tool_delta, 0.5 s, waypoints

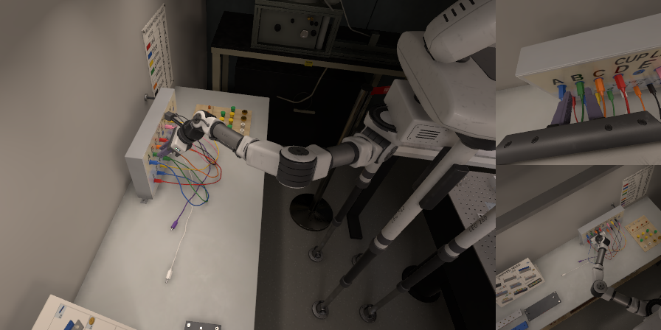R -245 770 743, -71 70 3, 5 1 100, 25. Base. Camera 1760, 6 74 67, 100 -9 0

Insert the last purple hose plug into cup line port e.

R462424434525499475509 B500500500
